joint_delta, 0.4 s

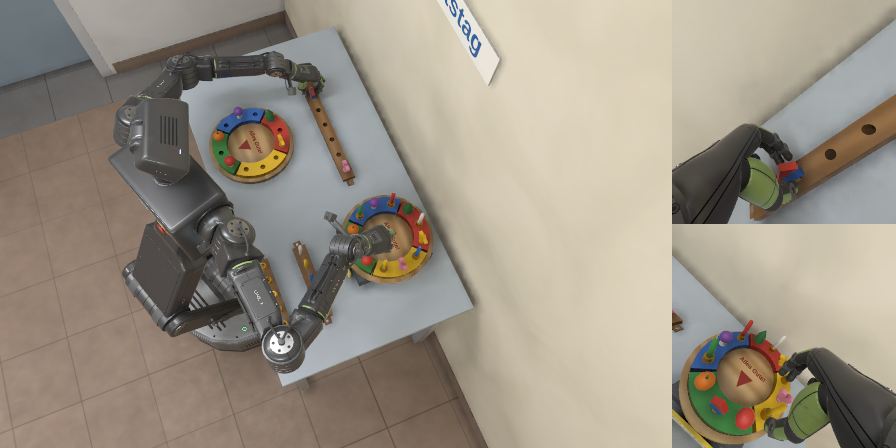R joints 59 111 -64 132 69 -49 44, 352 -431 234, 5 -1 -100, 99 -15 5, 60, tips 15 9 125, 24 84 126, 6 84 125, -10 40 66, -21 39 60. L joints 60 33 -70 69 54 -44 18, 640 179 48, 6 -2 -100, -94 35 -6, 27, tips 15 -26 124, 24 -68 125, 7 -68 125, -10 -40 66, -21 -39 59. Torso joints 453. Base. Camera -72 -722 1712, 24 26 -93, 74 -67 1

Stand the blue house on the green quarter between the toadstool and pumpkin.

R500500500500500500500501t500500500i500500500m500501500r500500499l500500500 L499501500503498500502490t500495500i500505500m500504500r500500500l500500500
